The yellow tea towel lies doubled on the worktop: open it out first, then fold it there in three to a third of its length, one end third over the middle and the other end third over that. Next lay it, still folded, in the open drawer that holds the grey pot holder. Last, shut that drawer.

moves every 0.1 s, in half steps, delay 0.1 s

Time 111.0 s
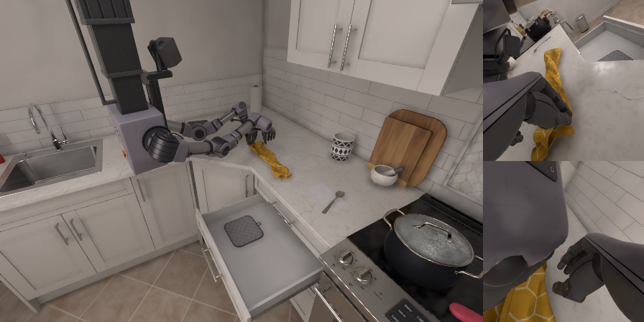C533 R541678591505599515530485594027t515526625i522568626m505567626r487569622l468568610e471645511 L511676582500600500443500582000t514460626i520452625m505449627r489453622l472452609e435646562

Rr500501500
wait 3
R500498500
R502484501
R507466499i500499500m500499500r500499500l500499500
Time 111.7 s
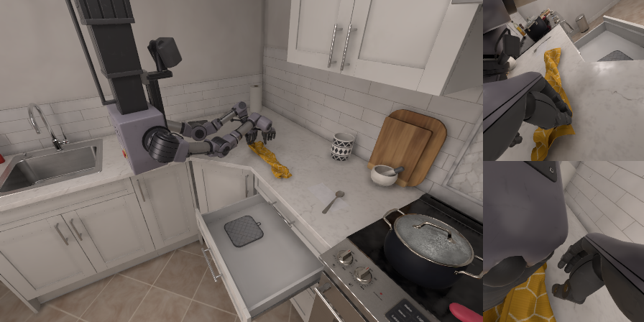C533 R541678591505599515530485594030t515525624i522569626m505569625r487570621l467570609e471645511 L511676582500600500443500582000t514460626i520452625m505449627r489453622l472452609e435646562

R516450495494504499500
R527444487490508497500t500502500i500498500m500498500r500499500l500499500
R538444479486512497500r500499500l500499500
R547454465486512497500 L500498500
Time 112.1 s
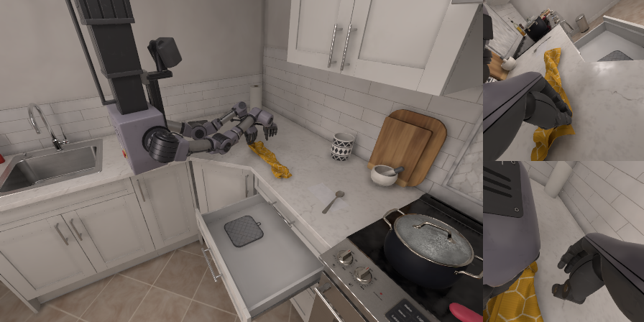C533 R544669589506599511532488594028t515525624i522568626m505568625r487569621l467570609e473639512 L511676582500600500443500582000t514460626i520452625m505449627r489453622l472452609e435646562

R553462453490508497500l500499500 L505482498
R556476443 L511464496
R555480440 L517448493
R554482442 L519440494
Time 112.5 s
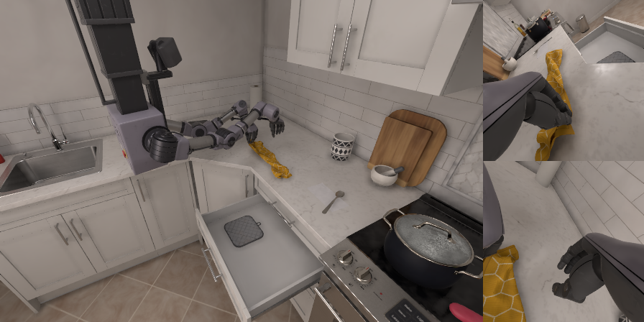C533 R556661578508600504537494593026t515526625i522567626m505567625r487568621l467569609e482631508 L513672581500600500442500582000t514460626i520452625m505449627r489453622l472452609e436642563

R543486455 L521438495501498498500
R531492466 L522436496
R515496483 L525438495502496496500
L526438497503494495500
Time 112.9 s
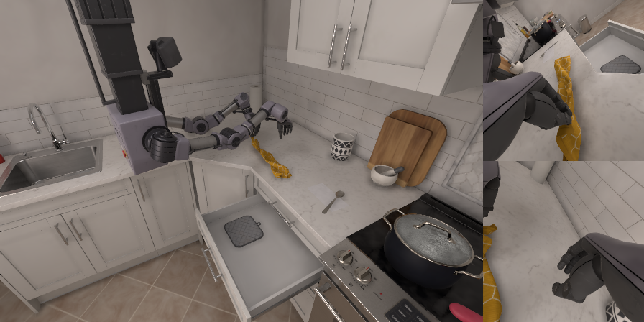C533 R564658570508600504537494593026t515526625i522567626m505567625r487568621l467569609e486629504 L517659580501600501442500581000t514460626i520452625m505449627r489453622l472452609e440632563

R500500500 L526438497503494495500
L524442497502494496500
L520452497502496496500
L515466497502498496500
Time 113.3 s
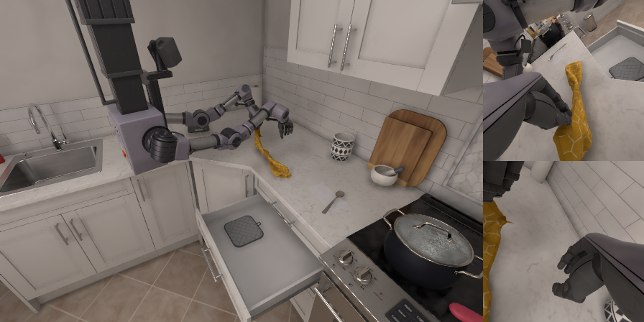C533 R564658570508600504537493593026t515526625i522567626m505567625r487568621l467569609e486629504 L522648579503600502439500579000t514460626i520452625m505449627r489453622l472452609e441624564

L509482500
hold
hold
hold
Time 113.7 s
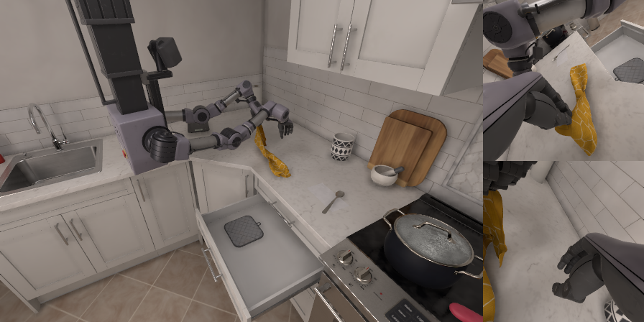C533 R564658570508600504537494593026t515526625i522567626m505567625r487568621l467569609e486629504 L524643579505600503438500578000t514460626i520452625m505449627r489453622l472452609e442619564

hold
hold
hold
hold
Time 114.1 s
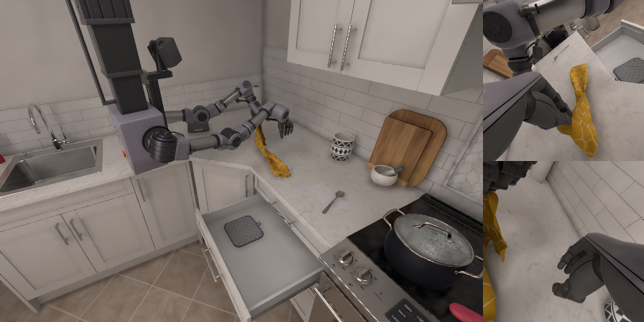C533 R564658570508600504537494593026t515526625i522567626m505567625r487568621l467569609e486629504 L524643579505600503438501578000t514460626i520452625m505449627r489453622l472452609e442620564

hold
hold
hold
hold
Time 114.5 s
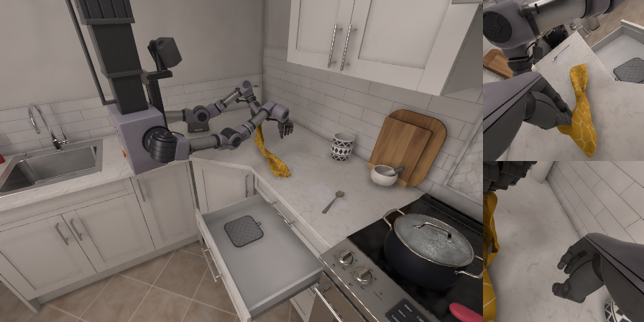C533 R564658570508600504537494593026t515526625i522567626m505567625r487568621l467569609e486629504 L524643579505600503438501578000t514460626i520452625m505449627r489453622l472452609e442620564

hold
hold
hold
hold
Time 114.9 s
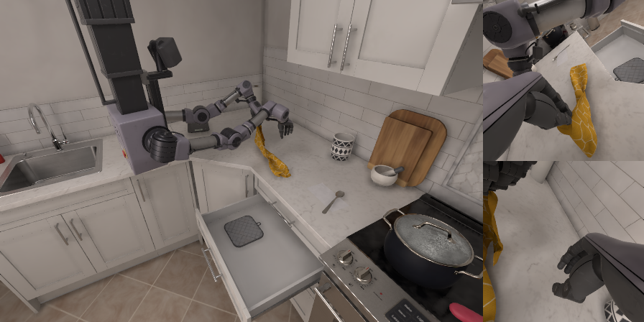C533 R564658570508600504537494593026t515526625i522567626m505567625r487568621l467569609e486629504 L524643579505600503438501578000t514460626i520452625m505449627r489453622l472452609e442620564

hold
hold
hold
L498502499
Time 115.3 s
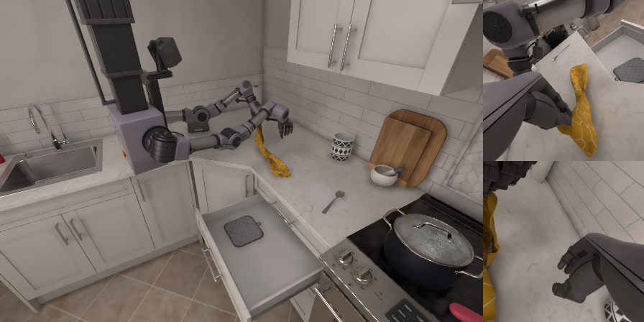C533 R564658570508600504537494593026t515526625i522567626m505567625r487568621l467569609e486629504 L524643579505600503438501578000t514460626i520452625m505449627r489453622l472452609e442620564

R496500498498500504500 L487508498
R493500496497500505500 L473516495496498498500
R489502495494498508500 L460526495496498495500
R486502493494496508500 L453532496494498495500t502484495
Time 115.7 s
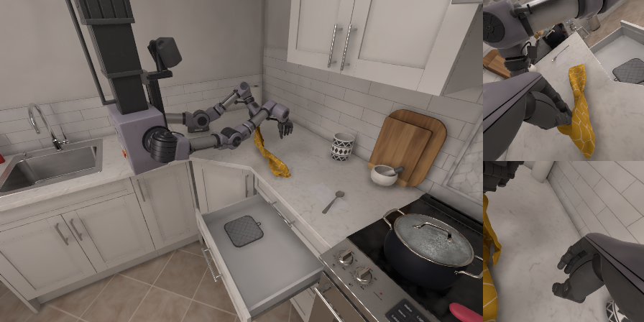C533 R563658569505600502537496593026t515526625i522567626m505567625r487568621l467569609e486629504 L521645579506600502437502578000t514460626i520452625m505449627r489453622l472452609e441626563

R486502493496494507500 L450534497494498495500t502482494i499507497
R484504492497492505500 L450536497493496492500t503480493i499508497m500508496
R484504492498488504500 L451540495490496488500t503478492i499509497m500509496
R486502493499486502500 L453542496489496486500t503476491i499510496m500509495
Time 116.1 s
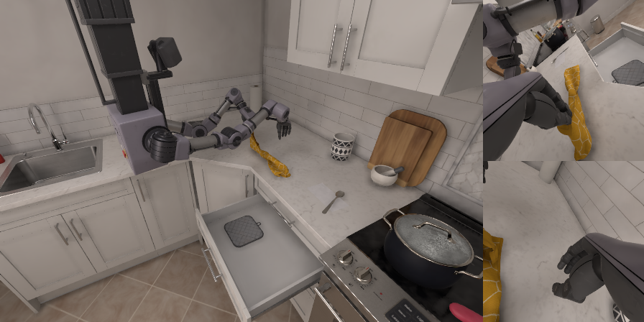C533 R559659567501600500533500594026t515526625i522567626m505567625r487568621l467569609e487628504 L510652578512599498436510576000t514460626i520452625m505449627r489453622l472452609e436644560

R486502493500484500500 L456542498491494487500t504474490i499511496m500510495
R486502493500484500500 L456542498491494487500t503477491i499509496m500509495
R486504493500486500500 L459544497492498489500t503479493i499507497m500508496
R486504493500486500500 L460548500495502493500t503481493
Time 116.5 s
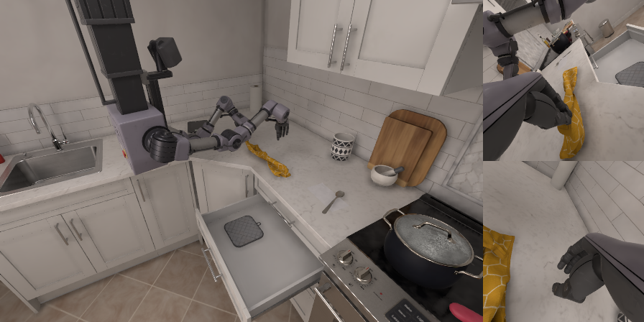C533 R556659566500600499521501598026t515526625i522567626m505567625r487568621l467569609e487632503 L500662577524597491435522573000t513460626i520454624m505449627r489453622l472452609e425663557

R486504493500486500500 L464548500498504499500t503483494i500505498m500507496
R486506493500488500500 L470546501500506500500t503485495i500504498m500507497
R489504495500490500500 L478538500500506500500
R491504495 L482530500499506502500
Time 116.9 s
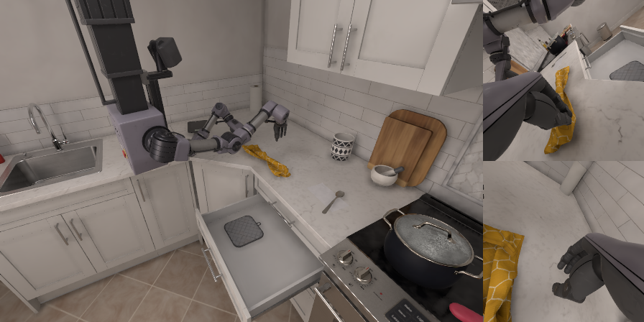C533 R553660564501600499513500599026t515526625i522567626m505567625r487568621l467569609e486634502 L495671577524596490438524574000t514461626i520454624m505450627r489453622l472452609e419669556

R496500498 L491514500
R498500499499498502500
hold
R500500500500500500500
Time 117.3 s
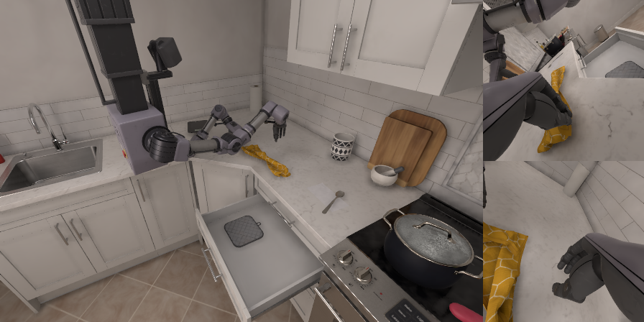C533 R552661564500600499511501599026t515526625i522567626m505567625r487568621l467569609e486635502 L493673577524597489439523576000t514461626i520454624m505450627r489453622l472452609e417671557

hold
hold
R485508512500496500500
R468516524500492500500
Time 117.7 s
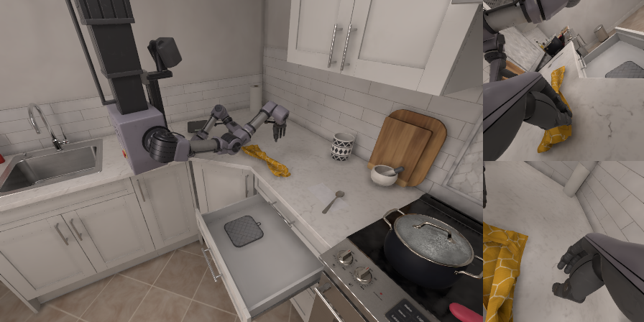C533 R552661564500600499511501599026t515526625i522567626m505567625r487568621l467569609e486635501 L493673577523597489439523576000t514461626i520454624m505450627r489453622l472452609e417671557

R451524535502488501500
R446526540502486501500
R444526543500486500500
R442528544500486500500
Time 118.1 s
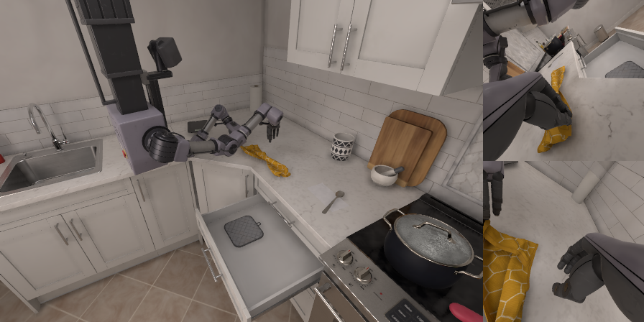C533 R541666573500600500501500600026t515526625i522567626m505567625r487568621l467569609e479640506 L493673577523597489439523576000t514461626i520454624m505450627r489453622l472452609e417671556

R442528543500486500500
R445530542499486502500
R452534536499490502500
R465538525500494500500
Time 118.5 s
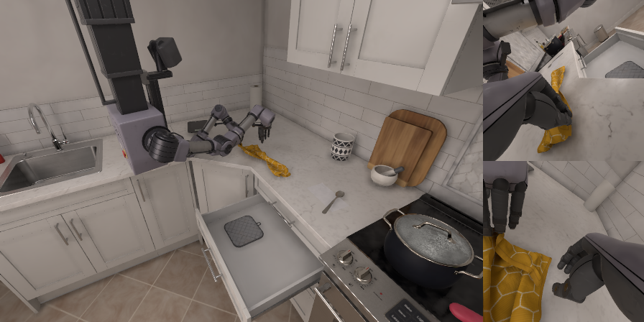C533 R530673581500600500491500600026t515526625i522567626m505567625r487568621l467569609e473642510 L493673577523597489439523576000t514461626i520454624m505450627r489453622l472452609e417671556

R477540515
R484538510
R490540506
R496536503
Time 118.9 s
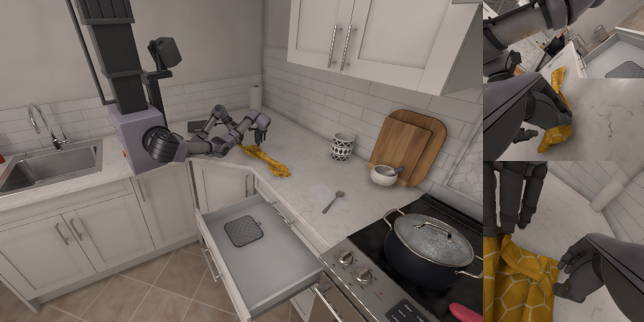C533 R526680584500600500490500600026t515526625i522567626m505567625r487568621l467569609e470645511 L493673577523597489439523576000t514461626i520454624m505450627r489453622l472452609e417671556

R500526500
R503518499
R501510498
R500504500
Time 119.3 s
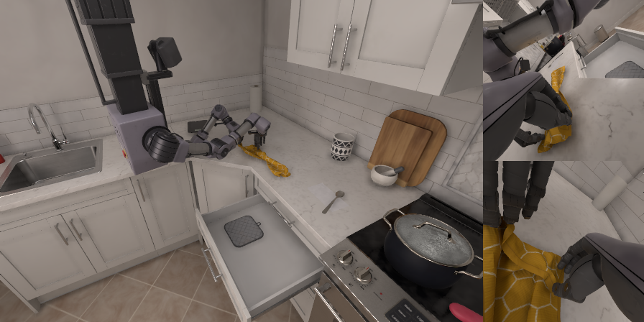C533 R526685584500600500490500600026t515526625i522567626m505567625r487568621l467569609e469647511 L493673577523597489439523576000t514461626i520454624m505450627r489453622l472452609e417671557

hold
hold
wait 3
R500502500
R500506500
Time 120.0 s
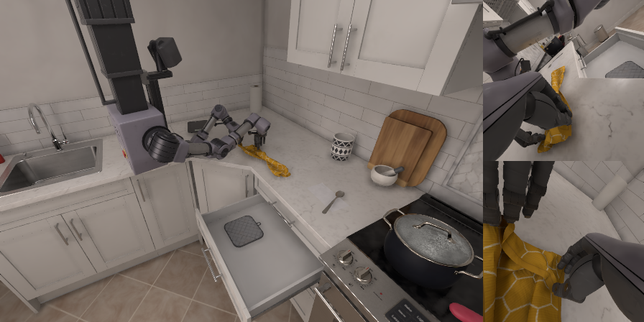C533 R526685584500600500490500600026t515526625i522567626m505567625r487568621l467569609e469647511 L493673577523597489439523576000t514461626i520454624m505450627r489453622l472452609e417671557

R500508500
R500508500
R500506500
R501506498t500504500i500495500m500497500r500497500l501497500
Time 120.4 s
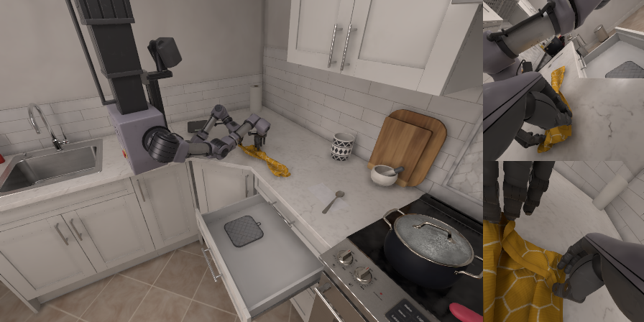C533 R526687584500600500490500600026t515526625i522567626m505567625r487568621l467569609e469647510 L493673577523597489439523576000t514461626i520454624m505450627r489453622l472452609e417671557

R501506498t500505500i499493500m500495500r500496500l501496500
R500506500t500505500i499493499m500495500r500495500l501496500
R500506500t500505500i499493499m500495500r500495500l501496500
R498508499t500505500i499494500m500495500r500495500l501496500
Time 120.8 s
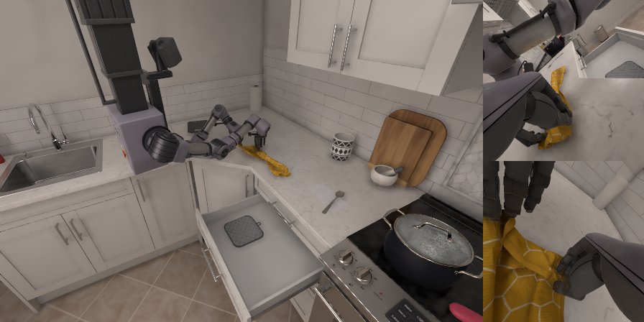C533 R526687584500600500490500600015t515531625i522560625m505562625r488563621l468564609e469647510 L493673577523597489439523576000t514461626i520454624m505450627r489453622l472452609e417671557

Rt500505500i500495500m500495500r500495500l501496500
R498506499t500506500i499494500m500495501r500495500l501496500
Rt500506499i499493499m500495500r500495500l501496500
Rt500507499i499493499m500495500r500495500l501496500
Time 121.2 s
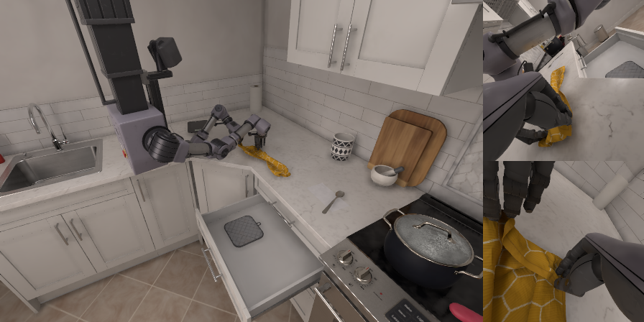C533 R526687584500600500490500600005t515535625i521554626m505556626r488557622l469559609e469647510 L493673577523597489439523576000t514461626i520454624m505450627r489453622l472452609e417671556

Rt500504499i499494498m500494499r500495500l501496500
Rt500502500m500496500r500495500l501495500
Rt501510497i500495498m500498499r501494500l501493500
Rt502518494i499491497m500497498l501494500
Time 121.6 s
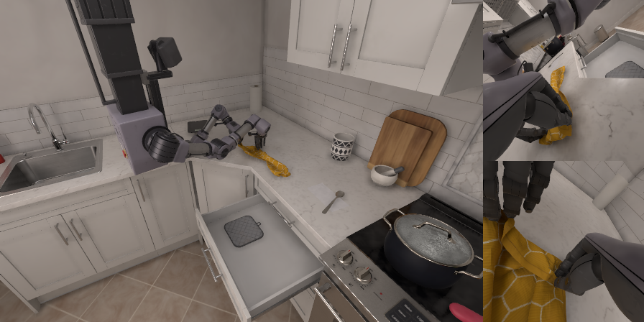C533 R526687584500600500490500600000t515536625i521550625m505551626r489550622l471553609e469647510 L493673577523597489439523576000t514461626i520454624m505450627r489453622l472452609e417671556

Rt503524491i499488495m500495497
hold
hold
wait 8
R499496502
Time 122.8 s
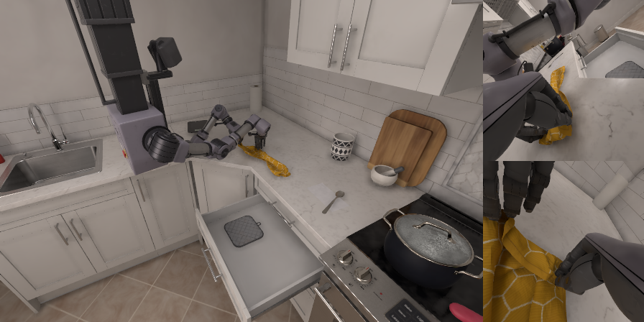C533 R526687584500600500490500600000t515538625i521550626m505552625r489547622l472548609e469647510 L493673577523597489439523576000t514461626i520454624m505450627r489453622l472452609e417671557

R501484503
R504472506
R505464507
R504458509t503522491
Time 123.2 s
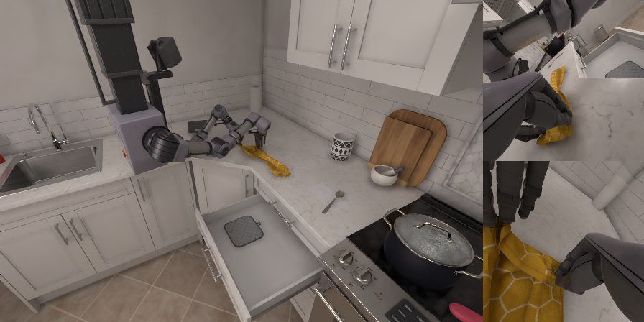C533 R527682585500600500490500600000t515539625i521550626m505552625r489547622l472548609e470644511 L493673577523597489439523576000t514461626i520454624m505450627r489453622l472452609e417671557

R504460509
R504470506
R503478504502500501500
R502490501
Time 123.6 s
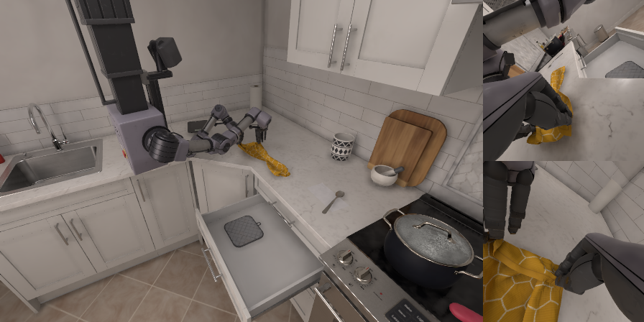C533 R527676586500600500490500600000t515539625i521550626m505552625r489547622l472548609e472640512 L493673577523597489439523576000t514461626i520454624m505450627r489453622l472452609e417671557

hold
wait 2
R500500500
R502490496500502500500 L502492496498498499500
R505472494 L504476493494496499500
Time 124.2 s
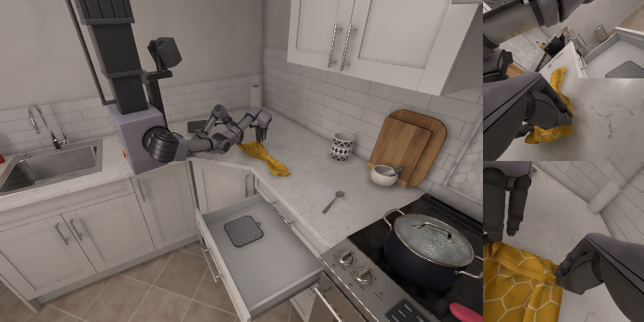C533 R528675586500600501491499600000t515539625i521550626m505552625r489547622l472548609e472640512 L493673577523597489439523575000t514461626i520454624m505450627r489453622l472452609e417671557

R512456490500502500500 L508460488489492499500
R515442488498504499500 L511448488485490499500
R517436484 L510442485483490498500
R515436483499504502500 L508442484483490498500
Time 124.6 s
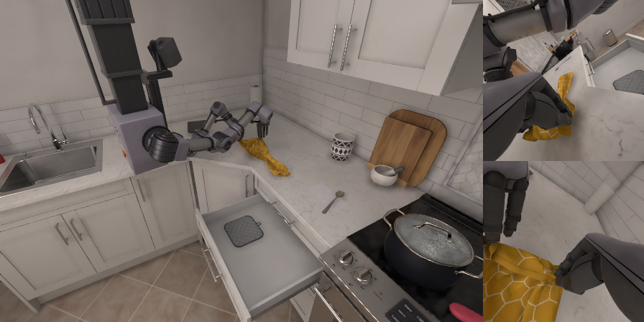C533 R530665584500600500493500600000t515539625i521550626m505552625r489547622l472548609e474638512 L495664574525595482435530570000t514461626i520454624m505450627r489453622l472452609e419670557

R515436483499504502500 L511440483483490498500
R515434483500504500500 L512440481482488500500
R517434480500504500500 L513438480483494498500
R520436474500504500500 L515440474486502497500
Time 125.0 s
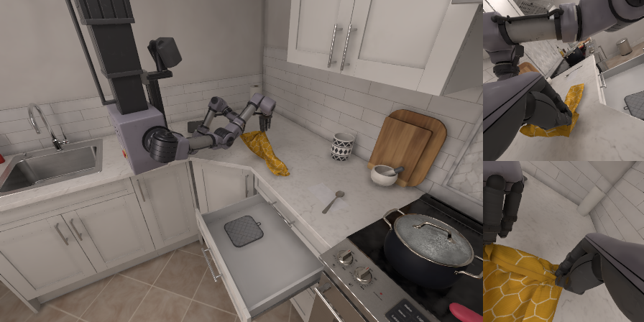C533 R534650580500600500496500600000t515539625i521550626m505552625r489547622l472548609e478631511 L497650569528592472430539560000t514461626i520454624m505450627r489453622l472452609e422666558

R523434469498506499500 L520440470490510497500
R525432463498506499500 L523434463491516495500
R524434461500506500500 L524434461494520495500
R524434461500506500500 L525434459495522493500
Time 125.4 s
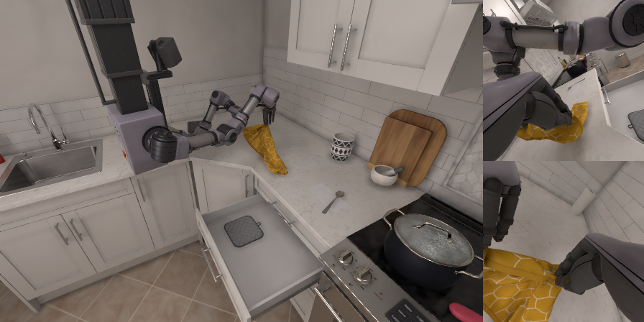C533 R538637573500600500500500600000t515539625i521550626m505552625r489547622l472548609e482625509 L501637562527589463438545564000t514461626i520454624m505450627r489453622l472452609e429658559

R525434459500508500500 L525434459495522493500
R524432461499508502500 L525434459492520494500t502484495
R523442464499506502500 L521442463494518495500
R516454472500504500500 L516456472496514495500
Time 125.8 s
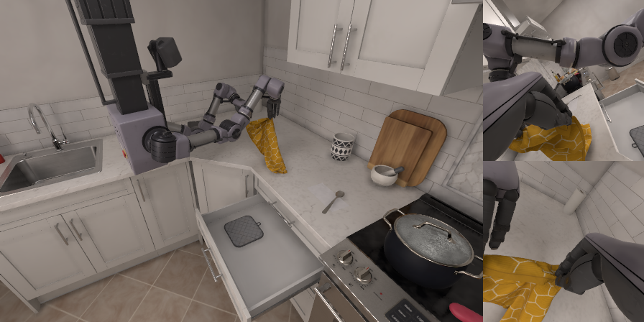C533 R543624565500600500505500600000t514539625i521550626m505552625r489547622l472548609e486620507 L506625554525587456448550570000t514461626i520454624m505450627r489453622l472452609e433650559

R509472482 L511472483497510496500
L504488493
R501498498
hold
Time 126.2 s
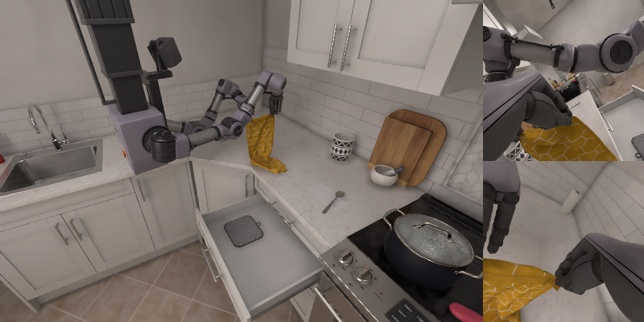C533 R544619562500600500506500600000t514539625i521550626m505552625r489547622l472548609e488615505 L508620551524586454453552572000t514461626i520454624m505450627r489453622l472452609e436644560

hold
hold
hold
hold
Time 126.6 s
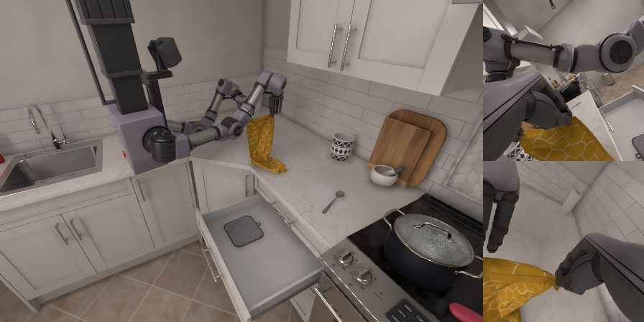C533 R545619562500600500506500600000t514539625i521550626m505552625r489547622l472548609e489615505 L508620551524585454453552572000t514461626i520454624m505450627r489453622l472452609e436644560

hold
hold
hold
hold
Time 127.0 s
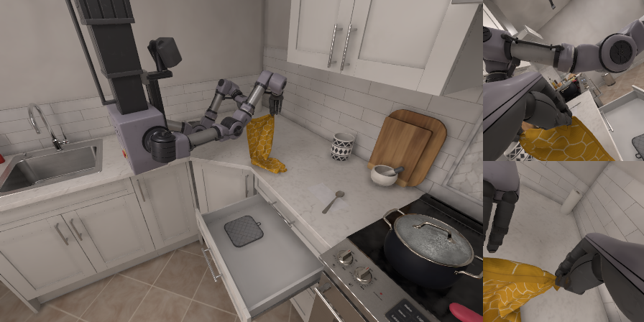C533 R545619562500600500506500600000t514539625i521550626m505552625r489547622l472548609e489615505 L508620551524585454453552572000t514461626i520454624m505450627r489453622l472452609e436644560

hold
hold
hold
hold
